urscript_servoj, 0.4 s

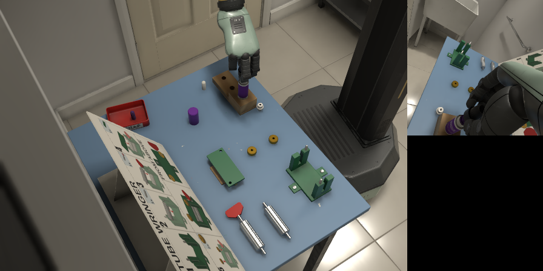R joints -3 14 100 37 -102 -66, 540 150 153, 0 0 -100, 16 99 0, 19, tips 18 35 148, 30 73 149, 7 75 149, -13 52 67. Torso joints 832. Base. Camera 900 868 1036, -17 -53 -83, -93 37 -4
servoj([-0.0562, 0.2397, 1.7446, 0.6455, -1.7781, -1.1496])
rq_move(213)
set_thumb([0.018, 0.035, 0.148])
set_index([0.030, 0.073, 0.149])
set_middle([0.007, 0.075, 0.149])
set_ring([-0.013, 0.052, 0.067])
set_torso([0.832])
set_base([0.000, 0.000, 0.0000])

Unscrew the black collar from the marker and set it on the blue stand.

servoj([-0.0538, 0.2558, 1.7487, 0.6378, -1.7597, -1.1013])
rq_move(246)
set_thumb([0.019, 0.051, 0.143])
set_index([0.029, 0.066, 0.147])
set_middle([0.007, 0.066, 0.146])
set_base([0.000, 0.000, -0.0001])
